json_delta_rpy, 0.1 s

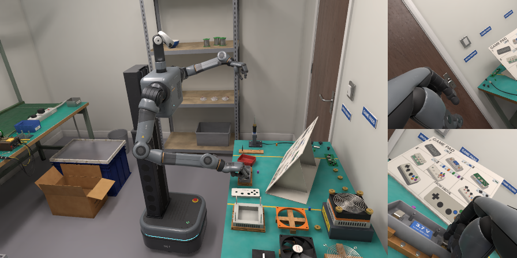R 564 -334 36, 52 7 -85, 85 1 52, 0, tips 23 45 81, 24 50 125, 6 44 75, -13 40 67. L 498 422 355, 37 -22 -90, -86 27 -42, 7, tips 16 -29 124, 25 -63 125, 6 -44 75, -13 -40 67. Base. Camera 646 -1534 910, -24 87 -44, 97 23 -8

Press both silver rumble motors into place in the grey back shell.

{"right": {"position": {"x": 2.2, "y": -0.6, "z": 5.0}, "index": {"index_x": 0.0, "index_y": 0.7, "index_z": 1.0}}, "left": {"grip": 0.08}}
